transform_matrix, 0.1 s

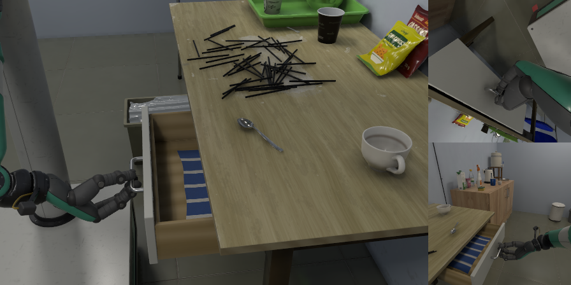R 218 267 664, -35 91 21, -7 20 -98, 4, tips 22 47 153, 30 70 155, 6 74 155. Camera 965 336 1255, -82 12 -56, 15 99 0
matrix: 0.932 -0.072 -0.355 0.218 0.362 0.196 0.911 0.267 0.004 -0.978 0.209 0.664; gripper: 0.004; thumb: 0.022 0.047 0.153; index: 0.030 0.070 0.155; middle: 0.006 0.074 0.155

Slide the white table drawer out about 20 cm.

matrix: 0.932 -0.075 -0.353 0.218 0.361 0.196 0.912 0.265 0.001 -0.978 0.210 0.664; gripper: 0.006; index: 0.030 0.071 0.155; middle: 0.006 0.075 0.155
